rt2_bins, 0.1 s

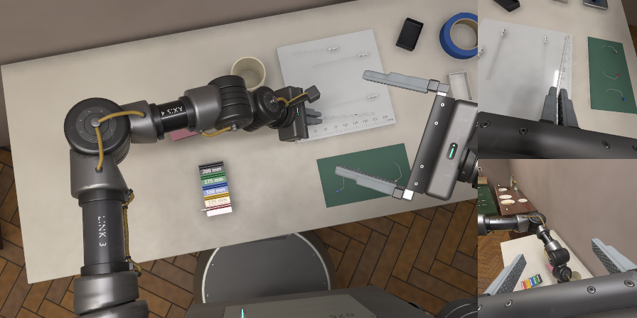R 385 -95 1363, 42 84 -34, 89 -33 31, 110. L 490 -131 910, 1 -68 -73, -100 0 0, 5. Camera 295 61 1886, 12 -1 -99, -10 -99 -1

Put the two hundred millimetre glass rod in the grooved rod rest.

0 128 128 128 128 128 128 0 123 146 131 127 128 130 255
